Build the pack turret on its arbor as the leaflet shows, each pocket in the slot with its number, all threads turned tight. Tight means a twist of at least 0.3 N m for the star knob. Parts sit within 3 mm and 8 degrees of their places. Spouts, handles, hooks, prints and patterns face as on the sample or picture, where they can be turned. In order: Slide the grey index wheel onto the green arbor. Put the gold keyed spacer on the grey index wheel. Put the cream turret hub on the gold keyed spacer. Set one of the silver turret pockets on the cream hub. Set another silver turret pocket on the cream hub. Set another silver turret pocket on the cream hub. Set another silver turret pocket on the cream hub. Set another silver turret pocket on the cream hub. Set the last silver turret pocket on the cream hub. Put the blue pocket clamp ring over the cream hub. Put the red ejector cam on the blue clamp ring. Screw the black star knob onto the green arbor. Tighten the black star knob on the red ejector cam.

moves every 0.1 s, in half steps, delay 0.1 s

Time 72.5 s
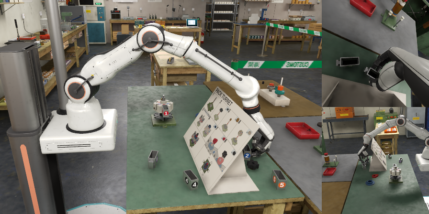C522 R595644494467594503594533491029t521540676i534590677m509590678r486557593l469555584e491527500

Rt504538486i497480494m499484493r500500496
R498496500t505536487r500500496l501501496
R496488500m500483493r500500496
R496474502t505534488i497479493r500501496l501501497
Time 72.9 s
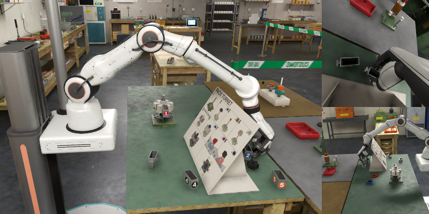C522 R595644494467594503594533491025t520544675i534590678m508591678r486557588l470557579e491527500

R499446512500494498500r499501496l500501497
R500426528500488498500
R496422558498482500500r499501496l500501497
R492432588498476500500
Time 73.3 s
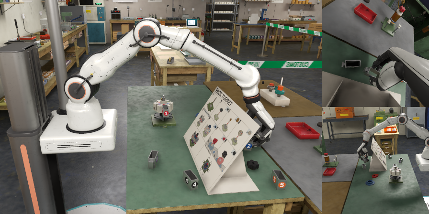C522 R595632499468595501595532496025t521544676i534589678m510591678r486558584l470558576e488522502

R488442607500472498500r500501497l500501497
R484450613502470498500
R480456611502466500500m498483492r500502498
R476460609502464500500
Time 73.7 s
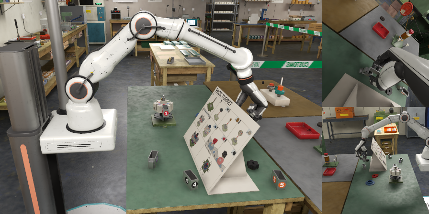C522 R593620522470595493594530517025t521544676i534589678m509591678r486559580l469559572e483517510

R466462608502464498500
R455468603502464498500
R441472594502464498500
R429476591504462500500
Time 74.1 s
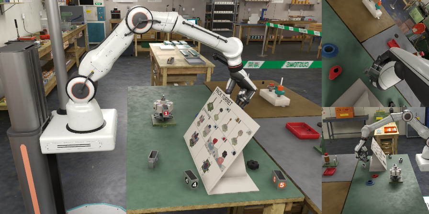C522 R585613545475596485586529543025t521544676i534589678m508591678r486560579l469559572e478512517

R418480579504464500500
R407484568504464500500
R396484557504462500500
R388486548504464500500
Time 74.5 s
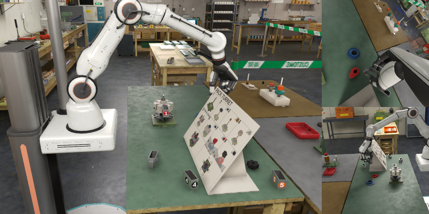C522 R567609561481596480570527565025t521544676i534589678m508591678r486560579l469559572e467504521

R385488536504466500500
R380490530502468502500
R382492524502472502500
R384496522504474502500
